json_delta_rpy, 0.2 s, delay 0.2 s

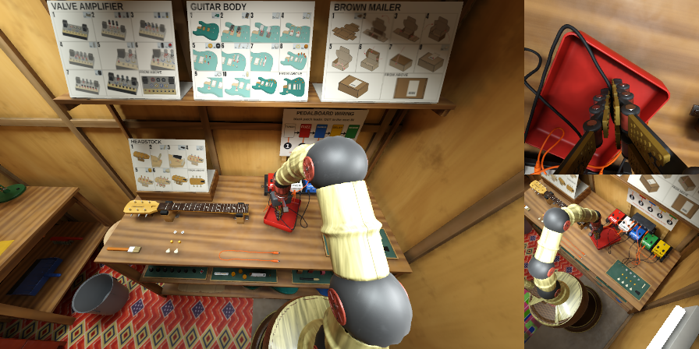R 559 38 80, -1 -1 -100, -10 99 -1, 2. Base. Camera 57 183 900, 70 -8 -71, -11 -99 0

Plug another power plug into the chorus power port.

{"arm": {"position": {"x": 0.0, "y": -0.2, "z": -2.3}, "grip": 0.00}}
